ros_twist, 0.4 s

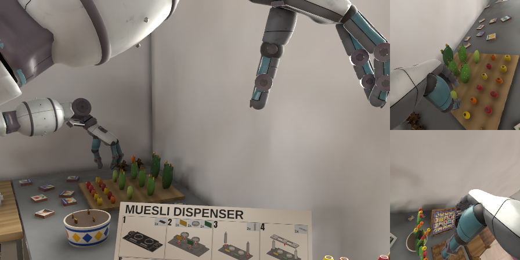R 697 -651 560, 8 -6 -99, 80 -59 10, 119, tips 21 -14 152, 30 130 154, 6 130 155. L 628 656 107, 1 3 -100, -87 49 0, 34, tips 21 -31 153, 34 -85 154, 9 -84 154. Camera 363 -1115 629, 34 92 -21, 94 -35 1

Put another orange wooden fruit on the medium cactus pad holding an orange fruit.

right_twist: {linear: {x: 0.000, y: 0.000, z: 0.000}, angular: {x: 0.00, y: 0.00, z: 0.00}}
right_gripper: {position: 0.119}
right_thumb: {thumb_x: 0.000, thumb_y: 0.000, thumb_z: 0.000}
right_index: {index_x: 0.000, index_y: 0.000, index_z: 0.000}
right_middle: {middle_x: 0.000, middle_y: 0.000, middle_z: 0.000}
left_twist: {linear: {x: -0.059, y: -0.024, z: -0.081}, angular: {x: -0.01, y: 0.01, z: -0.32}}
left_gripper: {position: 0.034}
left_thumb: {thumb_x: 0.000, thumb_y: 0.000, thumb_z: 0.000}
left_index: {index_x: 0.000, index_y: 0.000, index_z: 0.000}
left_middle: {middle_x: 0.000, middle_y: 0.000, middle_z: 0.000}
